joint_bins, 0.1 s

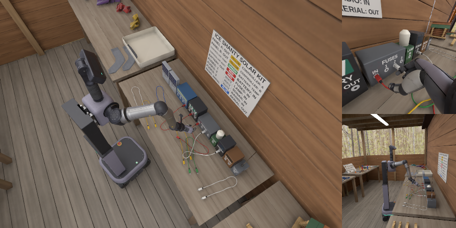R joints 118 38 -14 100 1 44 54, 502 -457 889, 71 10 -70, 15 -99 1, 15, tips 12 20 104, 13 59 106, 5 37 62, -8 34 55. Torso joints 833. Base. Camera -165 -856 2340, 37 36 -86, 71 -71 1

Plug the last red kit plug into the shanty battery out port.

131 138 119 118 75 127 150 48 128 128 128 128 128 128 128 128 128 128 128 128 128 128 128 128
